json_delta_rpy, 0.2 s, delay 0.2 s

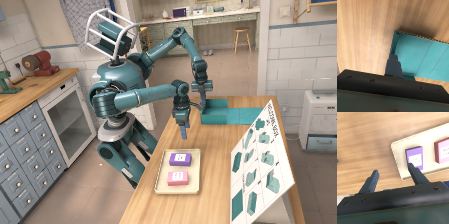R 421 -262 995, 1 0 -100, 3 -100 0, 76. L 455 78 959, 2 0 -100, 100 0 2, 0. Base. Camera 658 -1138 1607, -29 83 -49, 96 25 -15

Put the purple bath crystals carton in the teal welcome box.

{"right": {"position": {"x": -4.0, "y": -21.1, "z": -8.0}, "rotation": {"roll": -0.4, "pitch": 0.3, "yaw": 0.6}}}
